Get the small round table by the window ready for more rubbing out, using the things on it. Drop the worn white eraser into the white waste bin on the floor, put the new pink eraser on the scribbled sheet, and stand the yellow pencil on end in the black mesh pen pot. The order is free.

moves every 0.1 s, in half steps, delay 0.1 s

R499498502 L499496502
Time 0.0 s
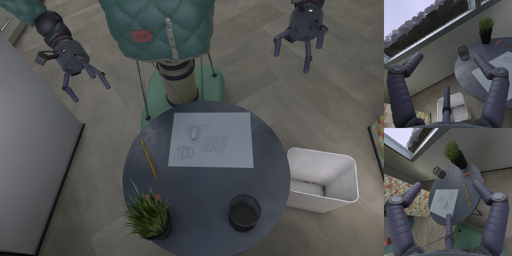C558 R416631361555536425417521449102e350528408 L554621366471516406404496529102e580525428

L494500501503504500500
L486506502507512498496
L474514501514522495500
L464520501518530493496
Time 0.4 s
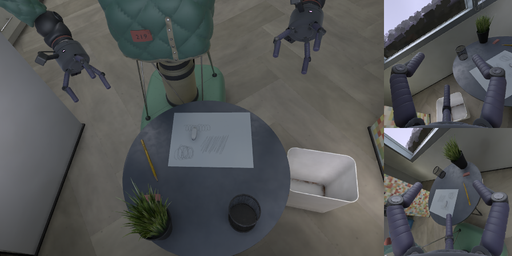C558 R416631362555536425417521449102e350528408 L553622366467518407406496533098e580525428

L458526499522534491500
L456528499522538491497
L454528501521540488500
L456528502520540487497
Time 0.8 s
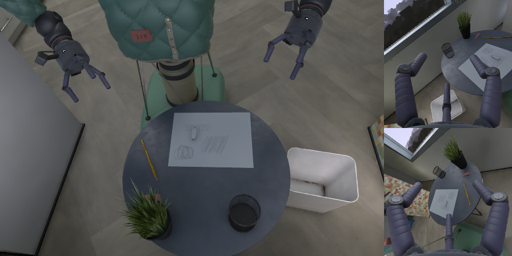C558 R416631361555536425417521449102e350528408 L545628366449531420415495552091e578522424

L456528502519540484500
L456528502518540483497
L457526501518540483500
L456526502516540482497
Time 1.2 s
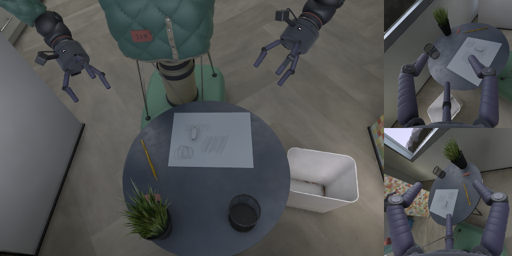C558 R416631361555536425417521449102e350528408 L537633366435545439430495571085e576520418

L459526502514538481500
L459528502513540480497
L459528502511540478500
L459528502508540479497
